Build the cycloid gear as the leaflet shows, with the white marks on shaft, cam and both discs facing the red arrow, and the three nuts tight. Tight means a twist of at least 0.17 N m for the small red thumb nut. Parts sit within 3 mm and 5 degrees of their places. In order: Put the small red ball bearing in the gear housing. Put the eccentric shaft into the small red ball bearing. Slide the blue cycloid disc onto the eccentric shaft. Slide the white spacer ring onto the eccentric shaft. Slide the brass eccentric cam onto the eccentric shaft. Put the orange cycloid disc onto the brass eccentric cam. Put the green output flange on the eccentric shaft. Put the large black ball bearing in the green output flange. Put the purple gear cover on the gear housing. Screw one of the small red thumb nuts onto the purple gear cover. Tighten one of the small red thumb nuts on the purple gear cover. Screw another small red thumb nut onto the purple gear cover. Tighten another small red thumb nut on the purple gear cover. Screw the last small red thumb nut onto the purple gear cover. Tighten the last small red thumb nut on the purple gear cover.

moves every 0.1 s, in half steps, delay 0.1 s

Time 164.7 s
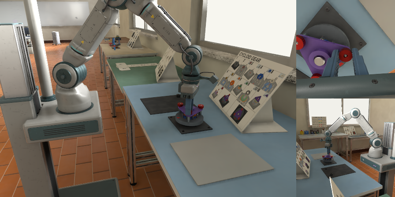C521 R540593447501600500442501418024e473482469

R499498498501618502500
R499498498500620500500
R499498498498620501500
R499498498498620501500
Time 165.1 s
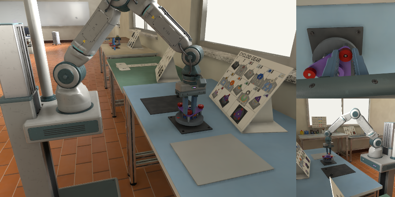C521 R540593448501600501401501488024e475483476

R499498498500618500500
R499498498500618500500
R499498498500618500500
R499496498498620501500
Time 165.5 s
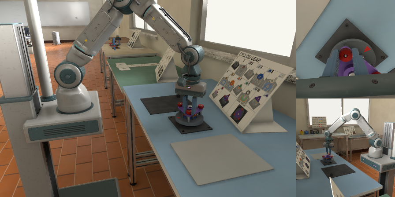C521 R540593448500600501424500565024e477485483

R499496498498620501500e509514533
R499496498500620500500
R499496498500618500500
R499496498500610500500
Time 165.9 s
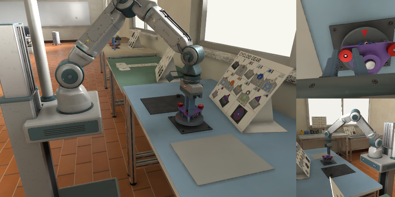C521 R540593447500600501486499599024e478487488

R501496497498572501500
R501496497498532501500
hold
R501496497499500498500
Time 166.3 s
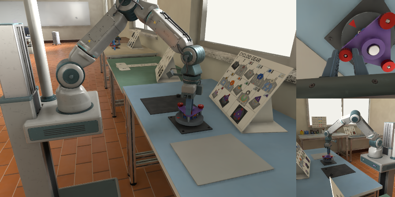C521 R540593447500600501539500592024e480490493

hold
hold
R499496498500498500510
R499496498500498500508
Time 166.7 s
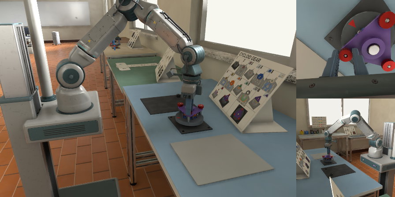C521 R540593447500600501539499592024e480490493

hold
R501500502
R501502502500474500500
R500502500500430500500
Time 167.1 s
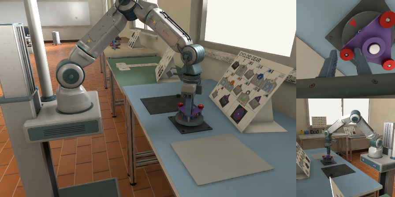C521 R540592447500600500538500593032e479490493

R499500498500396500500
R500500500500382500500
R501500502500382500500
R498500501500382500500
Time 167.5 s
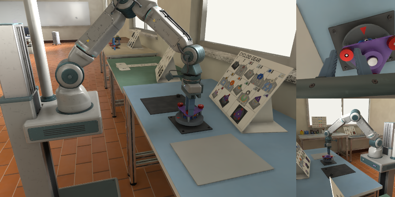C521 R540593447500600500469500595032e477486486

R500500500500382500500
R500500500500380500500
R500500500500380500500
R500500500500380500500
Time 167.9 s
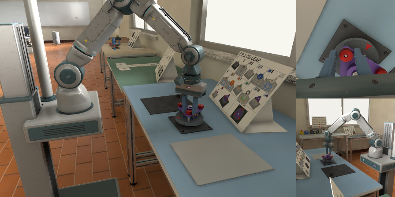C521 R540593447500600500409500541032e475484478

R500500500500382500500
R500500500500382500500
R497500499500382500500
R498500501500380500500
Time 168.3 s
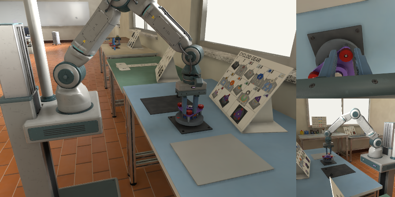C521 R540593447500600500408500461032e473482471

R500500500500380500500
R500500500500382500500
R500500500500382500500
R500498500500382500500
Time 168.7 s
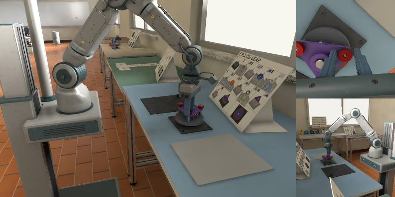C521 R540593447500600500467500406032e472482464

R500500500500380500500
R500500500500380500500
R500500500500382500500
R500500500500382500500
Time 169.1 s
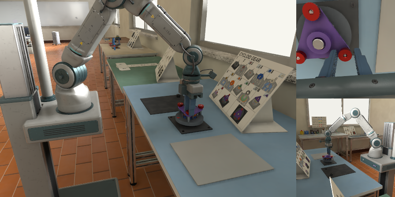C521 R540593447500600500548500412032e470482458

R500500500500382500500
R500500500500380500500
R500500500499380498500
R500500500499382498500
